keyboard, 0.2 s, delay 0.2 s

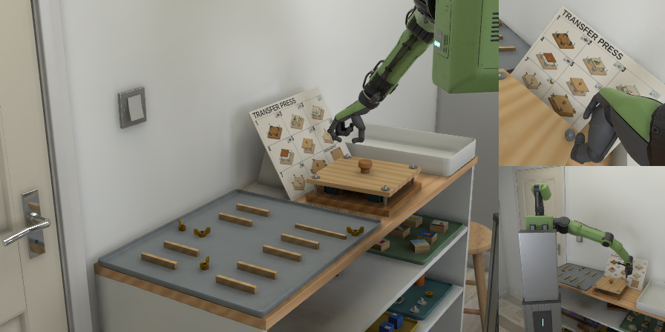R 279 652 2170, 1 100 -1, -91 1 42, 18, tips 17 24 106, 17 70 108, 6 44 74, -10 40 66. Base. Camera 766, -1 31 95, 100 2 0

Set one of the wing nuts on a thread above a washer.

> index 0 1 2
